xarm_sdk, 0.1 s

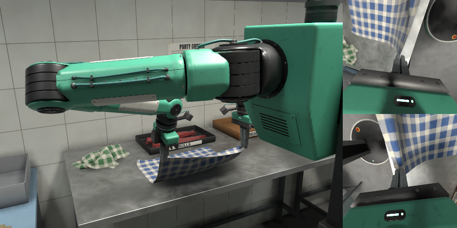R 395 -97 136, -3 0 -100, 100 -6 -3, 2. L 406 263 151, 25 -3 -97, -97 6 -25, 2. Base. Camera -421 677 567, 85 -46 -27, -48 -87 -3
right.set_servo_cartesian([394.9, -96.9, 135.7, -178.3, 0.4, 86.8])
right.set_gripper_position(14)
left.set_servo_cartesian([405.8, 262.9, 150.8, -165.6, -0.5, -94.0])
left.set_gripper_position(15)
base.move(0.0, 0.0, 0.0)

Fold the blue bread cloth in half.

right.set_servo_cartesian([413.3, -98.5, 150.8, -177.3, 0.4, 86.7])
right.set_gripper_position(29)
left.set_servo_cartesian([426.6, 261.2, 168.1, -171.0, 0.0, -93.9])
left.set_gripper_position(30)
base.move(0.1, 0.0, 0.0)
